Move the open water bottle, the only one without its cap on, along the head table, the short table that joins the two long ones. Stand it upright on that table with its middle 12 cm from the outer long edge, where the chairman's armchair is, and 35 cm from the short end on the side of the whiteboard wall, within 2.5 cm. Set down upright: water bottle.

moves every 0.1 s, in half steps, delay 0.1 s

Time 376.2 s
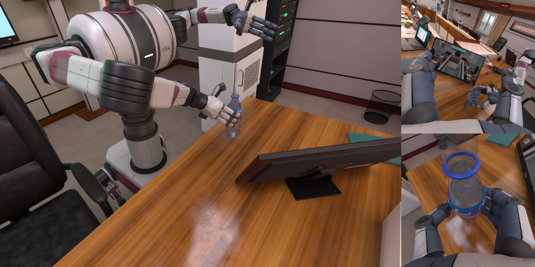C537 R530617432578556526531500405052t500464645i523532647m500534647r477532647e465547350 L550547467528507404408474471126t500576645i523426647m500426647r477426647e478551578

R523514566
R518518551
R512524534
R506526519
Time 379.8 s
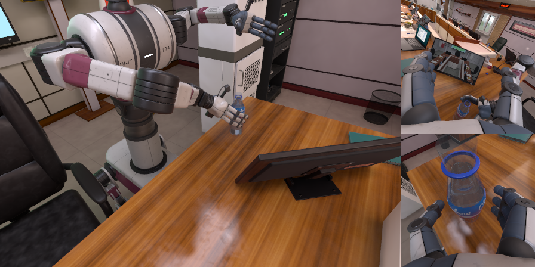C537 R534627445578556526532500405095t500443645i523555646m500555646r477555647e472556362 L550547467528507404408474471126t500576645i523426647m500426647r477426647e478551578

R493498497
R487492495
R480486492
R471478490
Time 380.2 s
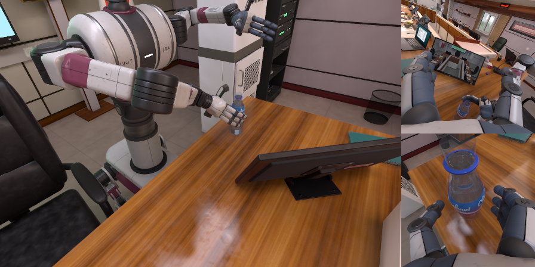C537 R531625444578556526532500405095t500443645i523555646m500555646r477555647e471555360 L550547467528507404408474471126t500576645i523426647m500426647r477426647e478551578

R462472488
R451466484
R447462481
R447464483
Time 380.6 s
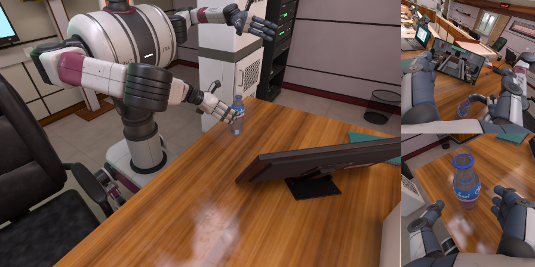C537 R521618441578556526532500405095t500443645i523555646m500555646r477555647e468550355 L550547467528507404408474472126t500576645i523426647m500426647r477426647e478551578

R451466484
R460472487
R469476489
R478484493
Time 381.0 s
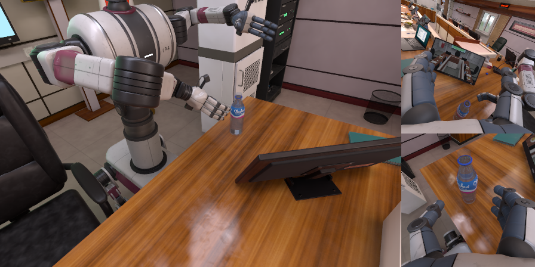C537 R512612438578556526532500405095t500443645i523555646m500555646r477555647e466545351 L550547467528507404408474472126t500576645i523426647m500426647r477426647e478551578

R487492497
R496496499
hold
R500500500
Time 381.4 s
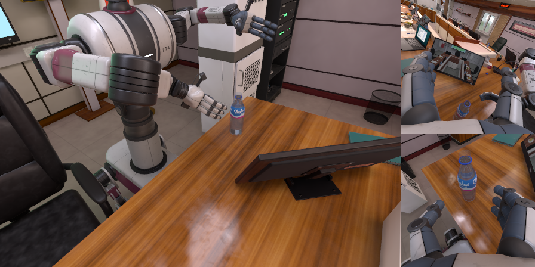C537 R511610438578556526531500405095t500443645i523555646m500555646r477555647e465544350 L550547467528507404408474471126t500576645i523426647m500426647r477426647e478551578

hold
hold
hold
hold
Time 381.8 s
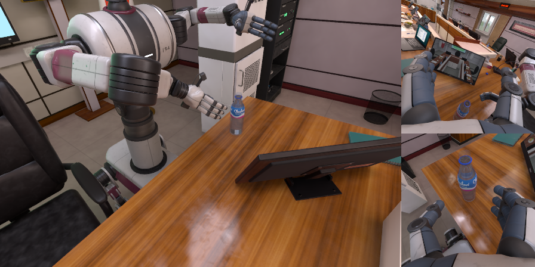C537 R511610438578556526532500405095t500443645i523555646m500555646r477555647e465544350 L550547467528507404408474471126t500576645i523426647m500426647r477426647e478551578

hold
hold
hold
hold
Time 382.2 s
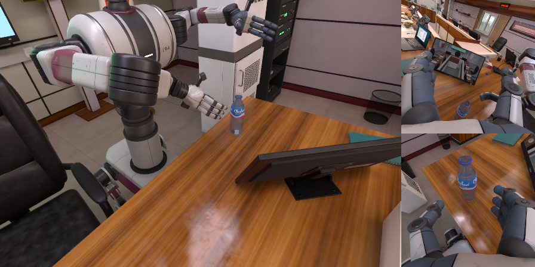C537 R511610438578556526532500405095t500443645i523555646m500555646r477555647e465544350 L550547467528507404408474471126t500576645i523426647m500426647r477426647e478551578

hold
hold
hold
hold
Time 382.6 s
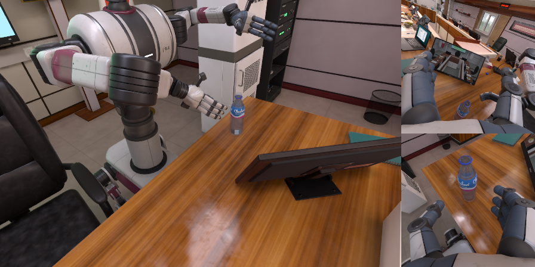C537 R511610438578556526532500405095t500443645i523555646m500555646r477555647e465544350 L550547467528507404408474471126t500576645i523426647m500426647r477426647e478551578

hold
hold
hold
hold
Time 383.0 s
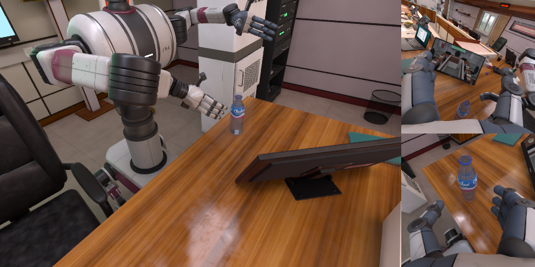C537 R511610438578556526532500405095t500443645i523555646m500555646r477555647e465544350 L550547467528507404408474471126t500576645i523426647m500426647r477426647e478551578

done
